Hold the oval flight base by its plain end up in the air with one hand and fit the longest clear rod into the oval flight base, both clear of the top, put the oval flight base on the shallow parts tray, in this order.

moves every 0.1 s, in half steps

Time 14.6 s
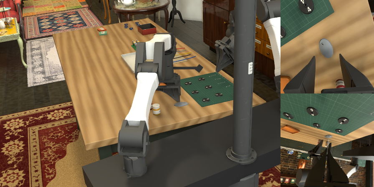C526 R569660615427560469546510412002 L526676594503600502485503401056

hold
L498502499498496499500
L498506499498490499497
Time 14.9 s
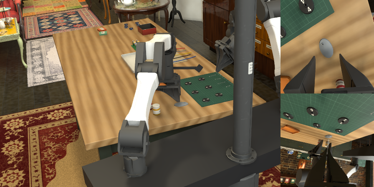C526 R569660615427560469546510412002 L526676594504600502485503401056

L499512497496482498500
L501514498498476499500
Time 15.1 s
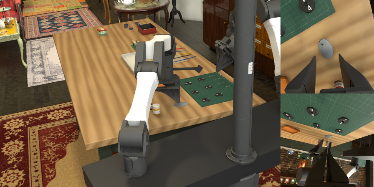C526 R569660615427560469546510412002 L526677593504600501490501401053

L500516500499474497500
L499518502499476497500
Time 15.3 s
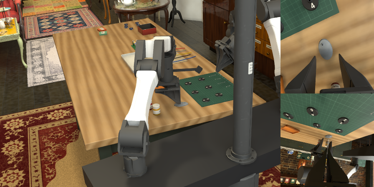C526 R569660615427560469546510412002 L526679593504600501499501400053

L502522501499484497500
L499522502501490498500
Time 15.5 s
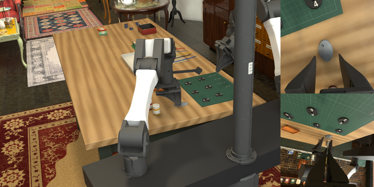C526 R569660615427560469546510412002 L526681593505600501505500400053

L499522502
L499520502
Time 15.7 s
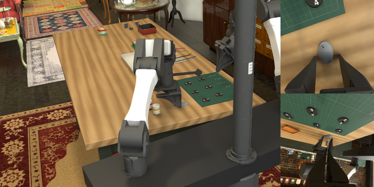C526 R569660615427560469546510412002 L526683593505600501506501400053

L501516503500498500500
L501516503
hold
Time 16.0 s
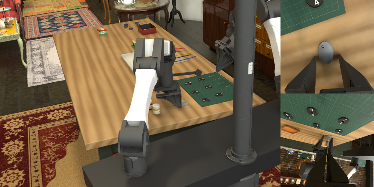C526 R569660615427560469546510412002 L526684593505600501506500400053

L498514504
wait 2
L498516504502498501460
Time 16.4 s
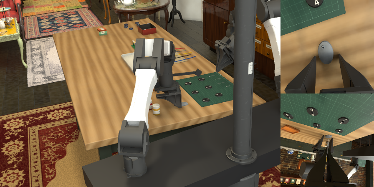C526 R569660615427560469546510412002 L526684593506600501506500400053

L498514504502498501460
L499514502499500502460
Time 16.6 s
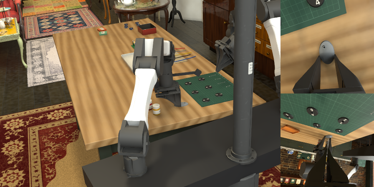C526 R569660615427560469546510412002 L526684593506600501506501400033

L497516501499500502467
L496514503
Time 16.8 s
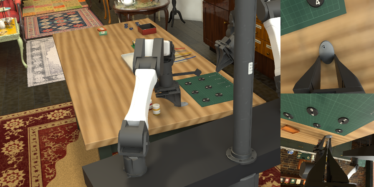C526 R569660615427560469546510412002 L526684593506600501506500400032

hold
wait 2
R492498494501498503500 L499506502
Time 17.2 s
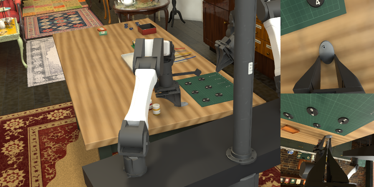C526 R569660615427560469546510412002 L526684593506600501506500400032

R484494487500498504500 L500496500
R473488478497496505500 L500478496501500503500
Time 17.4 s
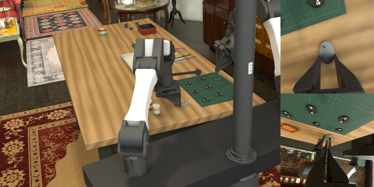C526 R567660614426559468546511412002 L527683593506600501506501400032

R462482470496496507500 L500462491502502501500
R446478460496494509500 L497452492507508499500
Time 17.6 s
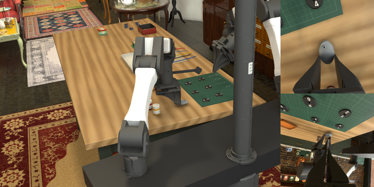C526 R563658610425557466548511413002 L526679592506600502506501400032

R438474454495494511500 L494454495512516499500
R432474448494494513500 L492462494517524497500
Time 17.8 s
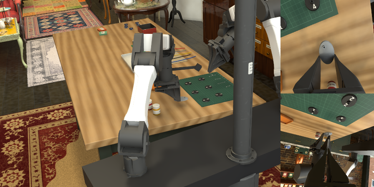C526 R557656606424554464549511414002 L526675592506600505500505400032

R433472446494494513500 L490470493521530495500
R431470445494494513500 L488474492523532494500
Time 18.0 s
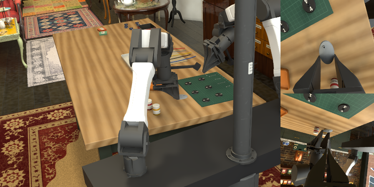C526 R551653601423550461550511414002 L525672591509599511490512401032

R431468445495492511500 L487476494523534494500
R430468443495492511500 L487476494523534494500
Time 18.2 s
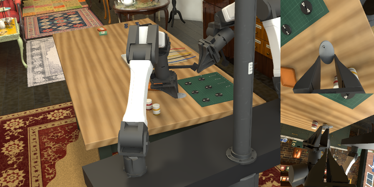C526 R544650596422547458552512416002 L524670590512598518480520404032

R428468442494492513500 L485476495523534494500
R430470443494494513500 L486476493523534494500
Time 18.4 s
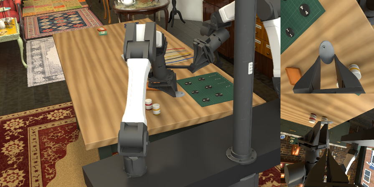C526 R538647591421543456554512417002 L522668590516596523470527408032

R432470444494494513500 L487476494525534495500
R434472445495494511500 L487476494525534495500
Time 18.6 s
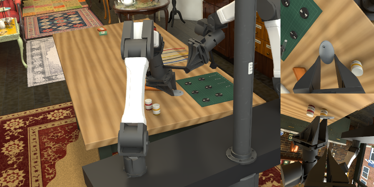C526 R531645586420539453555513417002 L521666589521594529461535415032

R437478451496494509500 L487476494523534494500
R445486459496494509500 L488476492523534494500
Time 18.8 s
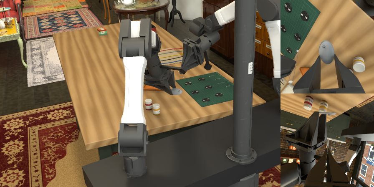C526 R525643581420536452556513418002 L520664589526591533453542422032

R452496467 L488474492524534492500
R462506477498498504500 L487476494523532494500
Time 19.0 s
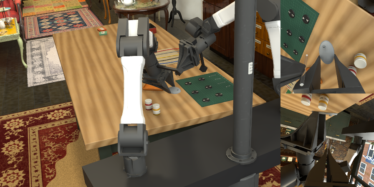C526 R521643579420534450557514419002 L519662588532588536446548431032

R471514486499498502500 L489478495521530495500
R477518493 L491482496515522496500
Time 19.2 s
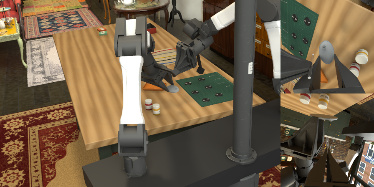C526 R519644577420534450557514419002 L518660587536585539441553439032

R481518497 L493486496511516496500
R487514498
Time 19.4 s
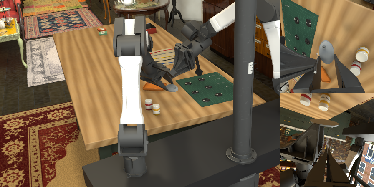C526 R517646577420533450557514419002 L517659587539583539439555444032

R492510498
hold
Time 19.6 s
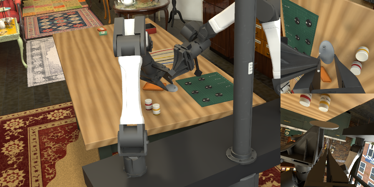C526 R516646577420533449557514419002 L517659587539583539438555444032

hold
hold
R500506500498500504500
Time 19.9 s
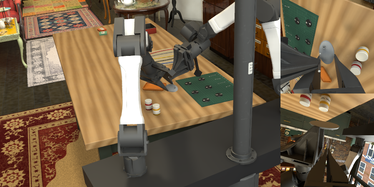C526 R516646577420533450557514419002 L517659587539583539439555444032

R501510498496500504500
R500512496494498508500
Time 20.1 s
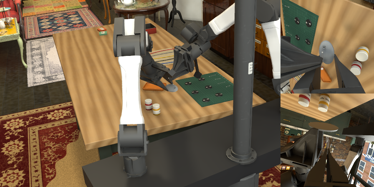C526 R516647577420531449557514419002 L517659587539583539439555444032

R502514496495498511500
R504514500496498507500
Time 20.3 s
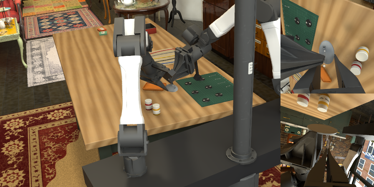C526 R517649577419527448557515419002 L517659587539583539439555444032

R506512501
R505508503
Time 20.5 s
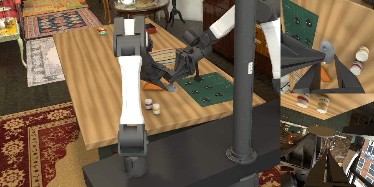C526 R517650577419527448557515419002 L517659587539583539439555444032

R504506500
hold
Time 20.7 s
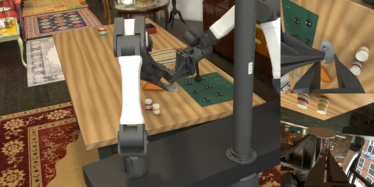C526 R517650577419527448557515419002 L517659587539583539439555444032

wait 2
R502502501
R501502503
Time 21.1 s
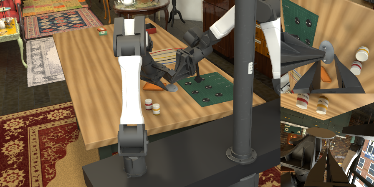C526 R517650577419527448557515419002 L517659587539583539439555444032

R503502504499498502500
R503502504
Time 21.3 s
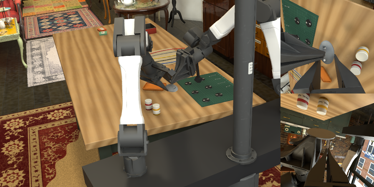C526 R518650578419527447557515419002 L517659587539583539439555444032

R504504504
R504504502
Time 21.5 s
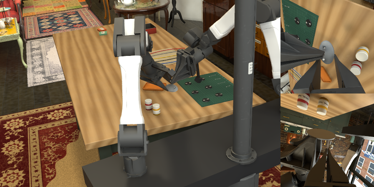C526 R518651578419526447558515420002 L517659587539583539439555444032

R504504502
R502504501
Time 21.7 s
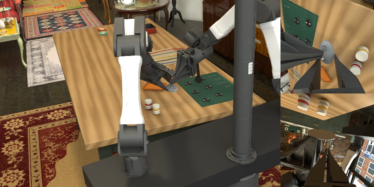C526 R518651578419526447558515420002 L517659587539583539438555444032

hold
hold
R504510504500502496500
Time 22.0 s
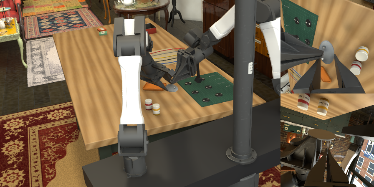C526 R518651578419526447558515420002 L517659587539583539438555444032

R505518507501504494500
R508526511501508489500
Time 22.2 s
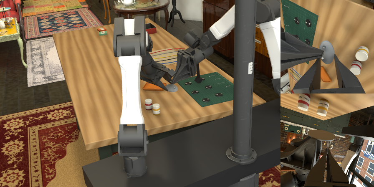C526 R518652579419526447558515420002 L517659587539583539438555444032

R512532513503510486500
R516538517503512481500
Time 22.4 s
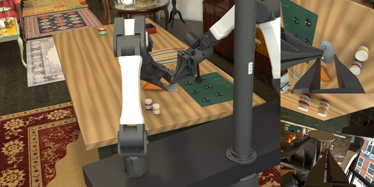C526 R519652579419527448557515419002 L516659587538584539438555444032

R519544521504514479500
R521548521504514475500
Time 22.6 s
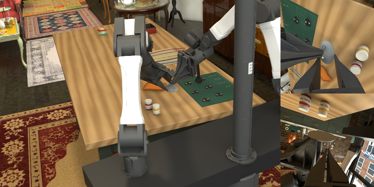C526 R519653579419527448557516419002 L516659587538583540438555444032

R521550520504516473500
R523552521504518470500
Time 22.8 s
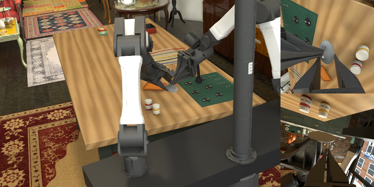C526 R519654580419528449556516419002 L516659587538583540438555444033

R524554523504518470500
L504494497500502496500
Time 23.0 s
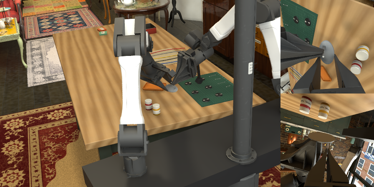C526 R519654580419528449556516419002 L516659588538583540438555444032

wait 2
R516536513502512479500
R510522507500508487500
R506510501497504492500
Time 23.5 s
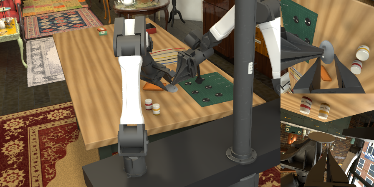C526 R519653580419528449556516419002 L516659588538583541438555444032

R504498496496498498500
R500490491496496504500
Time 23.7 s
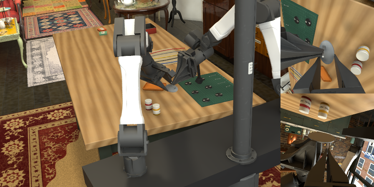C526 R519653579419527448557515419002 L517659587539583540438556444032

R497484487496494509500
R496482489496494509500
